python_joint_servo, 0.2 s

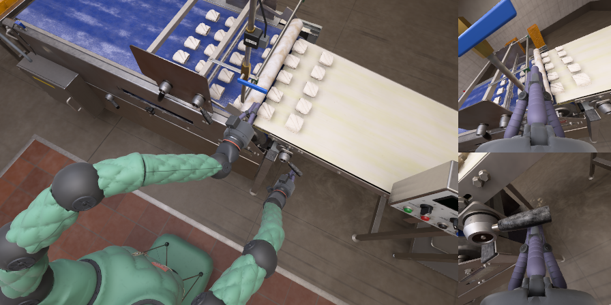R joints 25 70 20 54 -15 -38 -11, 804 -371 810, 92 -14 -37, -15 -99 -1, 2. L joints -30 46 21 72 37 -52 -44, 784 -127 1232, 100 -4 -4, -4 -100 0, 2. Torso joints 299. Camera 350 -240 1919, 33 16 -93, 46 -89 1
right.servo_j([0.430, 1.219, 0.356, 0.940, -0.254, -0.660, -0.194])
right.gripper.move(0.002)
left.servo_j([-0.526, 0.799, 0.365, 1.254, 0.649, -0.908, -0.762])
left.gripper.move(0.002)
torso.move(0.299)

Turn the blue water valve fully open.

right.servo_j([0.415, 1.125, 0.376, 0.996, -0.225, -0.705, -0.218])
right.gripper.move(0.000)
left.servo_j([-0.544, 0.807, 0.320, 1.203, 0.672, -0.866, -0.818])
left.gripper.move(0.000)
torso.move(0.300)
